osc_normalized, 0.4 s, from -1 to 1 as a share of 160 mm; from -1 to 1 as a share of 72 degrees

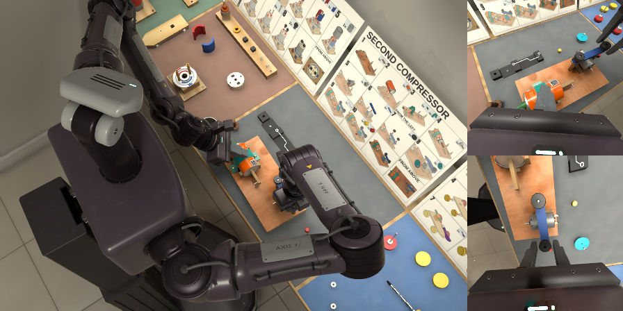R 385 -100 97, 0 0 -100, 100 -4 0, 32. L 341 101 95, 57 -32 -76, -49 -87 0, 0. Base. Camera 99 -461 1516, 14 37 -92, 87 -49 -7

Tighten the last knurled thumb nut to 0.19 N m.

[-0.004, 0.001, 0.004, 0.005, -0.003, 0.640, 0.42, 0.000, 0.000, 0.000, 0.000, 0.000, 0.000, 1.00, 0.000, 0.000, 0.000]
